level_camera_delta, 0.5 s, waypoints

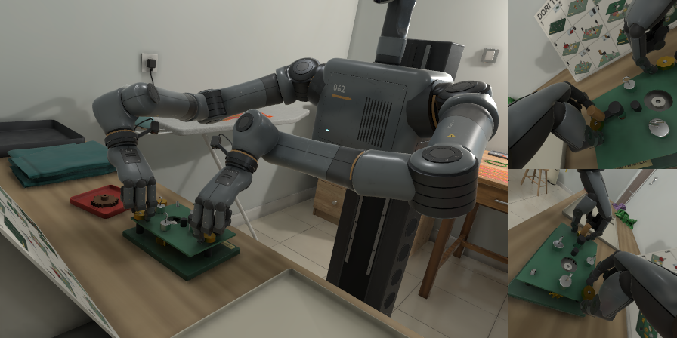R -197 360 703, 1 100 0, 60 0 -80, 16, tips 17 24 124, 26 69 125, 6 44 75, -13 41 67. L -39 360 642, 1 100 0, 47 0 88, 15, tips 17 -24 124, 25 -68 125, 6 -44 75, -13 -40 67. Camera 426, 4 32 95, 99 -13 0

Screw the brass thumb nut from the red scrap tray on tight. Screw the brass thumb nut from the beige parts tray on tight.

R500500500500500500484t502521495i499479494m500500497r500500497 L500500500500500500485t501481495i499519495m500500497r500500497
